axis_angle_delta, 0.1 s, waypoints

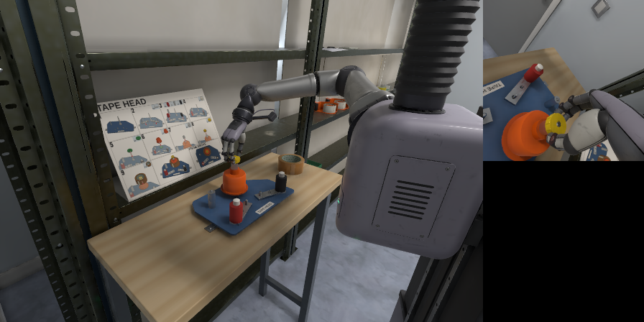R 435 -249 1043, 0 -1 -100, 27 96 -1, 25, tips 10 20 104, 21 57 106, 5 57 105, -8 34 51. Base. Camera 148 438 1370, 33 -85 -41, -93 -37 2

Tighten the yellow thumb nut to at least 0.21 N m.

position: -0.1 0.1 0.0; rotation: 0.01 -0.02 -1.00 45.6; gripper: 1.0; thumb: 0.5 1.3 -0.3; index: -0.2 -1.0 -0.2; middle: 0.0 -0.9 -0.3; ring: 0.0 0.0 -0.1
base: 0.1 0.0 0.0
